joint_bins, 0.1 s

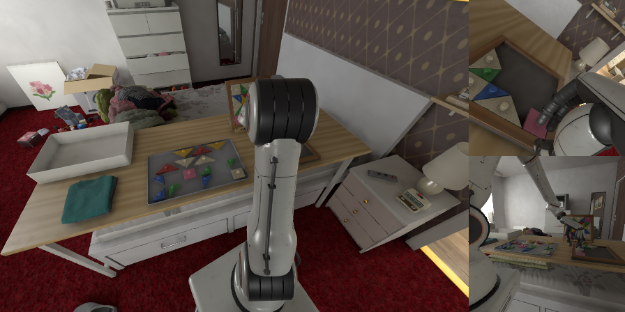R joints 29 18 111 -66 61 92, 472 -377 86, 0 -2 -100, -27 -96 2, 22, tips 21 45 177, 33 88 179, 9 88 178, -14 57 94, -30 56 84. Torso joints 460. Base. Camera 11 114 728, 60 -35 -72, -50 -86 0

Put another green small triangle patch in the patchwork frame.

119 124 133 127 128 130 41 128 128 128 128 128 128 128 128 128 128 128 128 128 128 128 128 128 128 128
